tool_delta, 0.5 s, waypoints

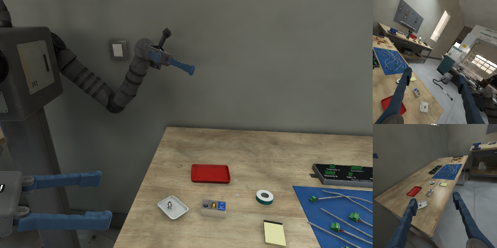R -161 295 331, 85 32 42, 43 4 -90, 98. L -37 135 783, 51 7 -86, -79 -37 -49, 124. Camera 528, 0 41 91, 100 0 0

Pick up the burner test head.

R476464633475467518487 L500500500
